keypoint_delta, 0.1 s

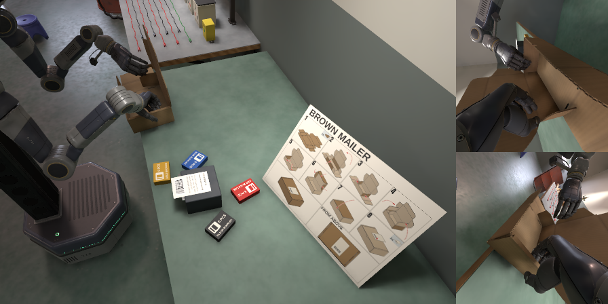R -288 778 830, 44 88 15, -34 0 94, 26, tips 13 27 123, 17 69 124, 3 67 125, -13 68 122, -28 70 109. L -362 736 1063, 75 61 25, -35 3 94, 12, tips 15 -33 124, 21 -60 125, 5 -60 125, -13 -60 121, -28 -60 110. Base. Camera 838, 0 77 64, 100 0 0

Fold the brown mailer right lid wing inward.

R505473502477513480470513500t502493501i503503500m500506500r500504500l500506500 L512490490473521512488517497t500506500i500493500m500492500r500492501l500492500 B500500500
